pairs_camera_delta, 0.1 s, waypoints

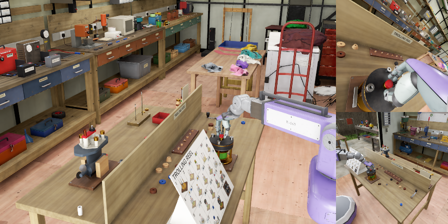R 268 111 1803, 0 94 35, -49 -31 82, 31, tips 14 25 122, 23 70 123, 6 71 123, -9 33 81, -18 32 70. Base. Camera 907, 0 -93 -36

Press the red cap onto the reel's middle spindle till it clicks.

position x=+0 y=-13 z=-5 rotation rx=+0.3 ry=+0.6 rz=+0.3 grip=-13 thumb thumb_x=+1 thumb_y=+6 thumb_z=+0 index index_x=+0 index_y=-11 index_z=-1 middle middle_x=+0 middle_y=-7 middle_z=+0 ring ring_x=+0 ring_y=-1 ring_z=-2 little little_x=+0 little_y=+0 little_z=+0 | base forward=+0 left=+0 turn_left=+0.0
